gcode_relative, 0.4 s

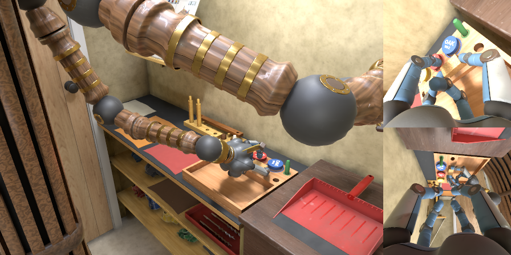R 643 -412 1089, -7 64 -76, -76 46 46, 35, tips 0 -28 179, 28 0 179, 0 27 179, -27 0 179. L 593 -225 874, 81 4 -58, 0 -100 -7, 55, tips 0 51 178, 32 0 179, -1 -23 184, 26 0 114. Base. Camera -171 -857 1531, 54 71 -46, 78 -63 -5

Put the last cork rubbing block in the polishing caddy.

T1 G91 G1 X0.0 Y0.0 Z0.0 A0.0 B0.0 C0.0 S35.2
T2 G91 G1 X0.0 Y0.0 Z0.0 A0.0 B0.0 C0.0 S71.4
T2 M100 (thumb) 0.0 19.2 5.5
T2 M100 (middle) 3.0 -21.2 5.8
